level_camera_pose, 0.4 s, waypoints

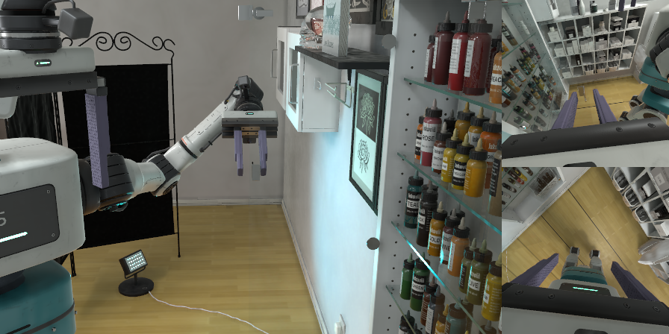R -244 199 584, 0 100 0, -70 0 -72, 128. L 3 309 1049, 4 50 -86, -100 0 -4, 38. Camera 1489, 0 28 96, 100 0 0
R439550396500600500430500428128 L501577512504550414400500496038

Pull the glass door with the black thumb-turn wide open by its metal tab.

L501577514504549413400500496038
